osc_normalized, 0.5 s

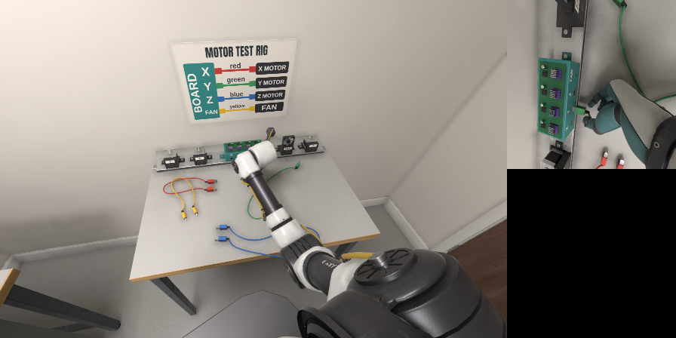R 600 -332 36, 82 33 -47, -23 -57 -79, 10, tips 14 29 124, 15 65 126, 6 43 74, -10 40 66, -22 39 59. Base. Head -32 45. Camera 78 -47 631, 58 -37 -72, -53 -85 2

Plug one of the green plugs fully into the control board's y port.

[0.006, 0.008, 0.001, 0.000, 0.000, 0.000, 1.00, 0.008, 0.042, 0.003, 0.008, -0.067, 0.001, 0.000, 0.000, 0.000, 0.000, 0.000, 0.000, 0.000, 0.000, 0.000, 0.000, 0.000, 0.000, 0.000, 0.000]
